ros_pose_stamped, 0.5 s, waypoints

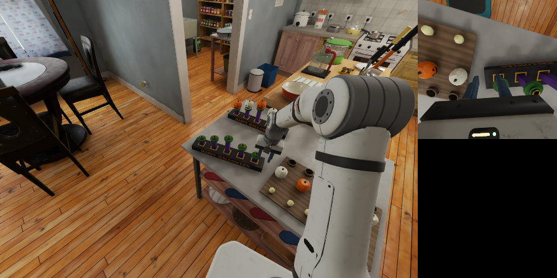R 554 179 127, 0 0 -100, -7 100 0, 38. Base. Camera -4 188 745, 63 33 -71, 46 -89 0
pose: {position: {x: 0.5541, y: 0.1795, z: 0.1266}, orientation: {x: 0.035, y: -0.999, z: -0.002, w: 0.002}}
gripper: {position: 0.0377}
base: {forward: 0.0000, left: 0.0000, turn_left: 0.000}

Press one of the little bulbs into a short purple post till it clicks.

pose: {position: {x: 0.4721, y: 0.1054, z: 0.0965}, orientation: {x: 0.035, y: -0.999, z: -0.002, w: 0.002}}
